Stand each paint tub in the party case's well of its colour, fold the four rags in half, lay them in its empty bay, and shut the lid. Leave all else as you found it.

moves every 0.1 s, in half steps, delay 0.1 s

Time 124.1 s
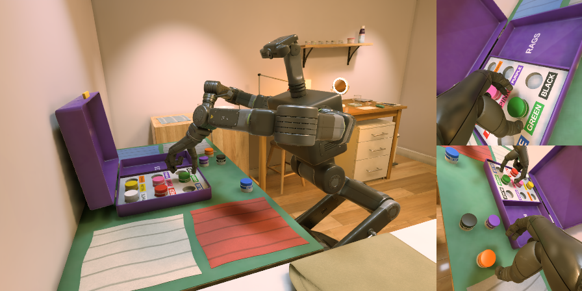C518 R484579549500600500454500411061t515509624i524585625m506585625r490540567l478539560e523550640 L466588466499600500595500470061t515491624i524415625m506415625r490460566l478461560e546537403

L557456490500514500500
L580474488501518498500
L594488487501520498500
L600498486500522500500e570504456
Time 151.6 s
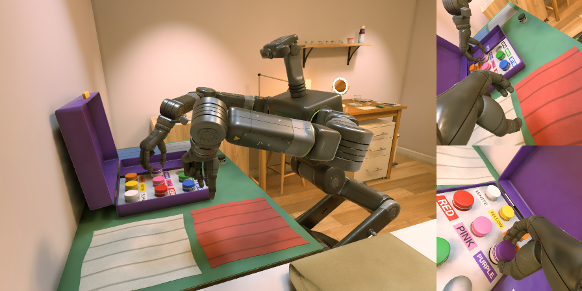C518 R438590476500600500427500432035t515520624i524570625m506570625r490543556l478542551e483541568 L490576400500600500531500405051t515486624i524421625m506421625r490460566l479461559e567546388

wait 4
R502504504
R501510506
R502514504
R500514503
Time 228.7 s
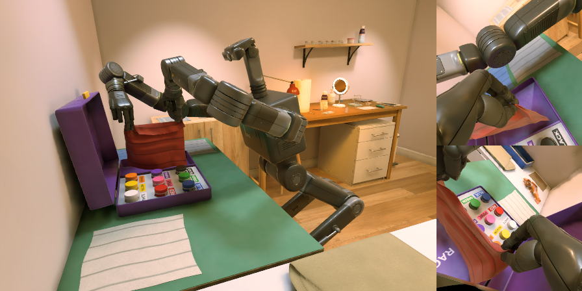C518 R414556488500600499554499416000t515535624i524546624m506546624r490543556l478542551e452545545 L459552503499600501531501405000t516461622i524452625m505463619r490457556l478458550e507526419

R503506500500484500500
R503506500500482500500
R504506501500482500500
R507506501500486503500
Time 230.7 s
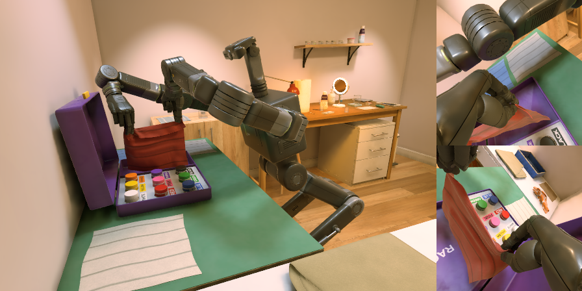C518 R415559485500600499562499422000t515535624i524546624m506546624r490543556l478542551e455539542 L459553502499600501531502405000t515461622i524452625m505463619r490457556l478458550e508526418

R513504485500516500500e484546510 L504502495
R514498483500516500500e492528506 L504500495
R514500483500516500500e493522505 L505502497
R512502482498516499500e496520505 L504504495
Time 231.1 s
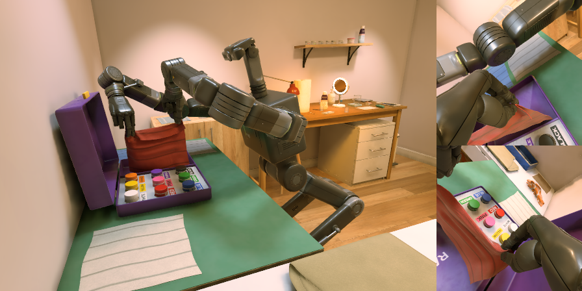C518 R417560481500600500553500415000t515535624i524546624m506546624r490543556l478542551e453547544 L459554501499600501531502405000t516461622i524452625m505463619r490457556l478458550e509527417

R510502482498516499500e497516503 L501504496
R510502482498516499500e498516506 L501502496
R510502485498516499500e495516506 L503504497
R509504486500516500500e496514507 L504504498
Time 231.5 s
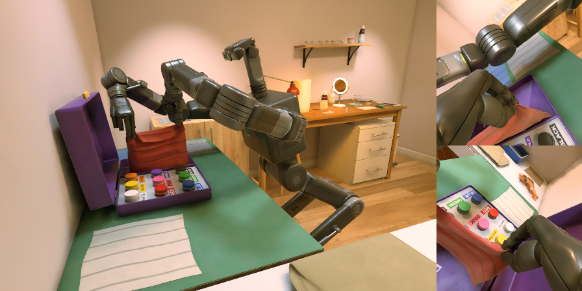C518 R419560477501600499542499409000t515535624i524546624m506546624r490543556l478542551e452550545 L459555500499600501531501405000t516461622i524452625m505463619r490457556l478458550e509528416

R507504488500516500500e498514509 L503502500
R506506492500516500500e495514512 L503504500
R504510498500514500500e493514515 L502510501
R499518514e488518527 L498518509
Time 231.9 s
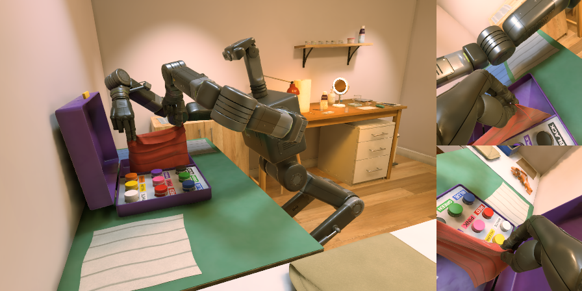C518 R420562475501600499532499405000t515535624i524546624m506546624r490543556l478542551e450553547 L460557499499600501531501405000t516461622i524452625m505463619r490457556l478458550e510529415

R494522526e488518537 L496524517
R488524537e486518543 L497526523
R489520542e487514544 L497522526
R489518542e490516541 L496518527
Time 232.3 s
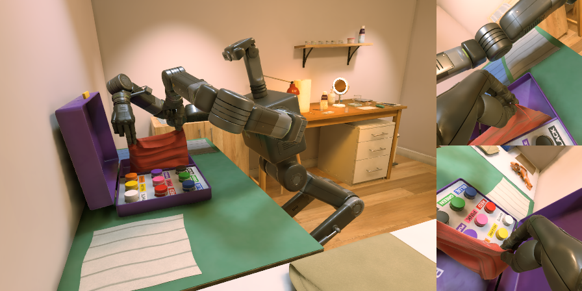C518 R418568481501600499531499405000t515535624i524546624m506546624r490543556l478542551e447557556 L458562503500600501531501405000t516461622i524452625m505463619r490457556l478458550e507530417

R489512542e492512535 L494514529
R487512544e492510538 L494514529
R487512544e493504541 L493512528
R487512544e494506539 L494512529
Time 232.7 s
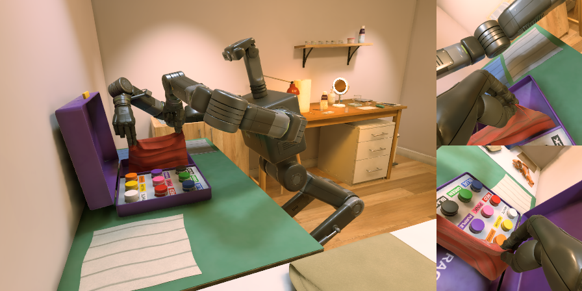C518 R415571490501600499531499405000t515535624i524546624m506546624r490543556l478542551e445559564 L457565509500600501531501405000t516461622i524452625m505463619r490457556l478458550e504531420

R487510544 L493512531
R489510542 L495512532e481500523
R489510542 L492512535e481496526
R489510542 L492510538e481498526
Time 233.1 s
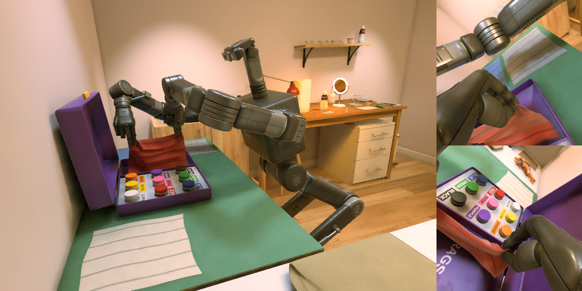C518 R412573498501600499531499405000t515535624i524546624m506546624r490543556l478542551e445562572 L455568515500600501531501405000t516461622i524452625m505463619r490457556l478458550e500530425

R487512544500502500500 L491512536e481500526
R487510544 L491512536
R489510542 L492512535
R492508535 L493508531
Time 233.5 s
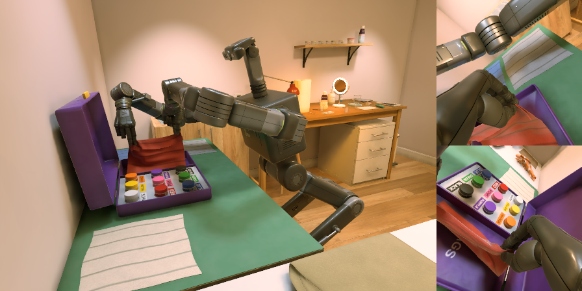C518 R409576507501600499530499405000t515535624i524546624m506546624r490543556l478542551e445564578 L453571523500600501531501405000t516461622i524452625m505463619r490457556l478458550e496530431

R494504526 L497504523
R499500514 L500502513
hold
L503498497
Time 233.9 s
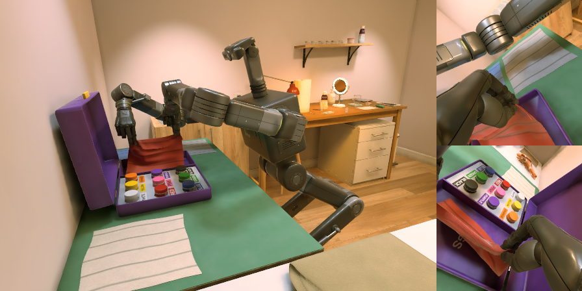C518 R407577511501600499531499405000t515535624i524546624m506546624r490543556l478542551e445565581 L452572526500600501531501405000t516461622i524452625m505463619r490457556l478458550e494530434

hold
hold
R503498500
R504496498 L503496500
R505490494 L504490495
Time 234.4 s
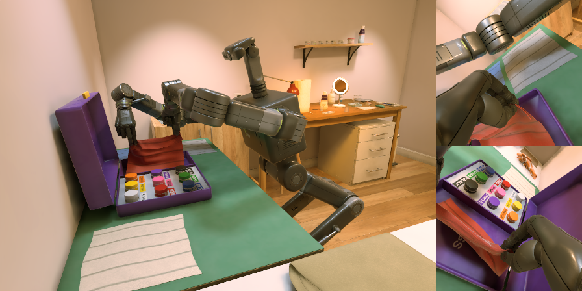C518 R408577511501600499531499405000t515535624i524546624m506546624r490543556l478542551e445565581 L452572526500600501531501405000t516461622i524452625m505463619r490457556l478458550e494530433

R510480488 L506480489
R516466477 L510464482
R522454467 L513452475
R527444458 L515442469e520480482
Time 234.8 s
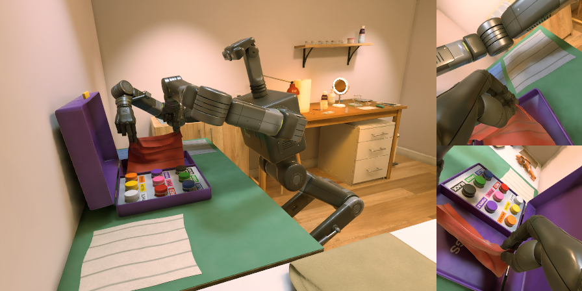C518 R410571507501600499531499405000t515535624i524546624m506546624r490543556l478542551e444562577 L453566523499600501531501405000t516460622i524452625m505463619r490457556l478458550e496528431

R530442454 L516442464
R532458449 L515456466
R531480440 L514476467
R529496436 L510488469
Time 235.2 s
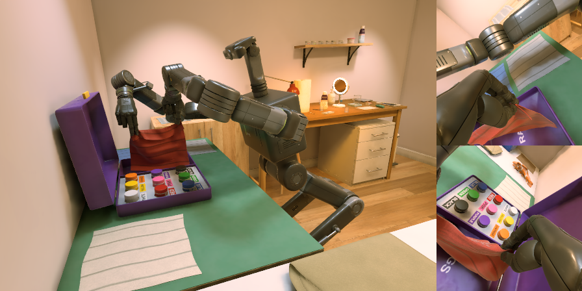C518 R416563496501600499531499405000t515535624i524546624m506546624r490543556l478542551e445556569 L456557516499600501531502405000t516460622i524452625m505463619r490457556l478458550e501526427

R529498436e503484468 L511494468
R532500436e503482468 L513496469e518504476
R530500439e506488461 L514494470e519502477
R531498437e510492454 L513492472e518502478
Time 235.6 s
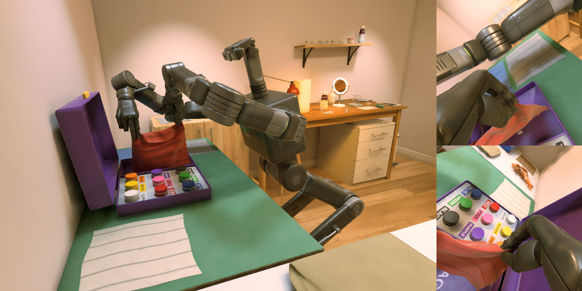C518 R422563483501600499531499405000t515535624i524546624m506546624r490543556l478542551e446553561 L458556509499600501531502405000t516460622i524452625m505463619r490457556l478458550e504526422

R528502440e511494455 L511498470e515508479
R524508452 L509504476
R517514467 L507510485
R507524488 L504518495
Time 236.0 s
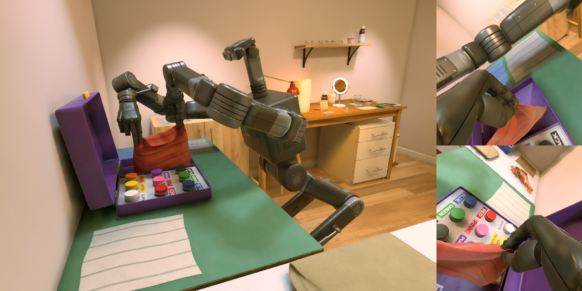C518 R426565472501600499531499405000t515535624i524546624m506546624r490543556l478542551e448553554 L460557504499600502531502405000t516460622i524452625m505463619r490457556l478458550e507528418

R499528507 L502522504
R490524525 L500522510
R484514536 L497520516
R481510542 L498516519
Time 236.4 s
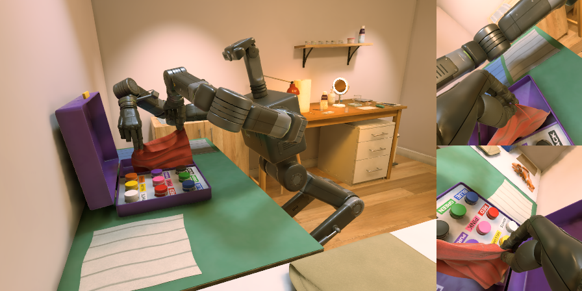C518 R424570476501600499531499405000t515535624i524546624m506546624r490543556l478542551e447557558 L459562505500600501531501405000t516460622i524452625m505463619r490457556l478458550e506530418

R480508543 L496514520
R483508543 L496514520
R483508543 L497512523
R482506544 L497510523e486498517
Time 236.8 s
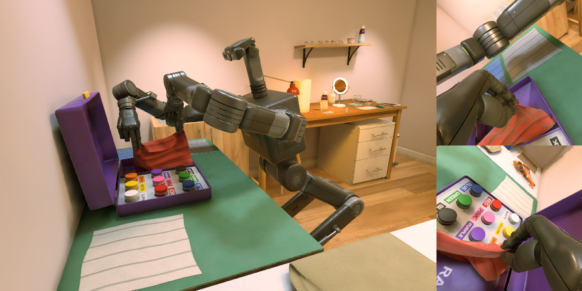C518 R420573484501600499530499405000t515535624i524546624m506546624r490543556l478542551e445560564 L458565509500600501531501405000t516460622i524452625m505463619r490457556l478458550e504531420

R483504543 L495510525e487498515
R483504543 L495510525e486500517
R483506543 L495508525e485500519
R483504543 L494508526
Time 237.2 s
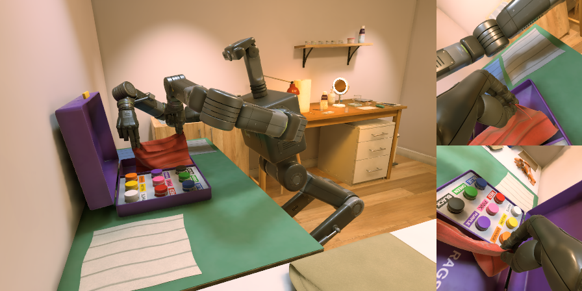C518 R416574493501600499531499405000t515535624i524546624m506546624r490543556l478542551e445561571 L457567514499600501531501405000t516460622i524452625m505463619r490457556l478458550e501530424

R484510544 L494510529
R486506543 L493510531
R487508544e500502531 L493512531
R486510543 L494512529
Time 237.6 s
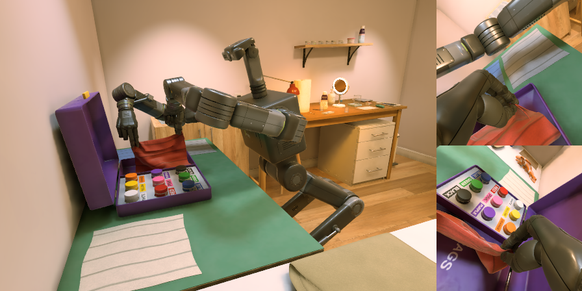C518 R412576502501600499531499405000t515535624i524546624m506546624r490543556l478542551e444563577 L455570520500600501531501405000t516460622i524452625m505463619r490457556l478458550e497530428

R487510541 L494510529
R489508535 L496510527
R494504526 L495506519
R497500513 L500502510
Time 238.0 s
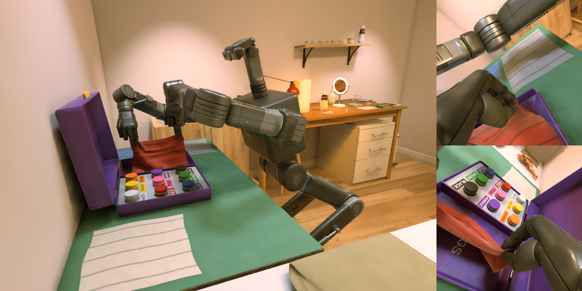C518 R410578509501600499531499405000t515535624i524546624m506546624r490543556l478542551e445564582 L453572526500600501531501405000t516460622i524452625m505463619r490457556l478458550e494530433

hold
hold
R504498498
R503498500
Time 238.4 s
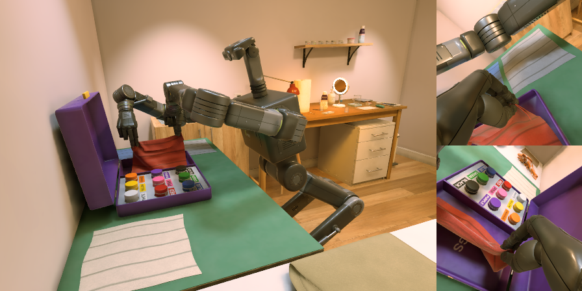C518 R410578510501600499531499405000t515535624i524546624m506546624r490543556l478542551e445565583 L453573526499600501531501405000t516460622i524452625m505463619r490457556l478458550e494531433

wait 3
R503498500
R499504507 L500506503
R496512515 L498516506
R491522521 L494526511
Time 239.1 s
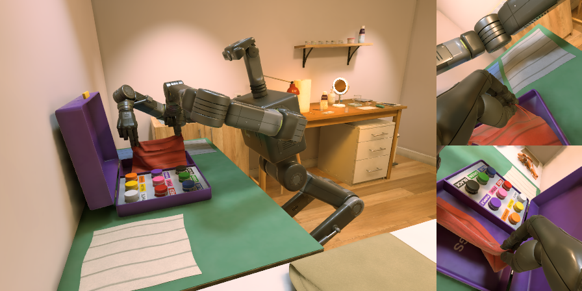C518 R409579511501600499531499405000t515535624i524546624m506546624r490543556l478542551e445565584 L453574527499600501531501405000t516460622i524452625m505463619r490457556l478458550e494531434

R490528525 L493532512
R488532524 L495538509e490514510
R492532519 L497540503
R497532510 L502540494
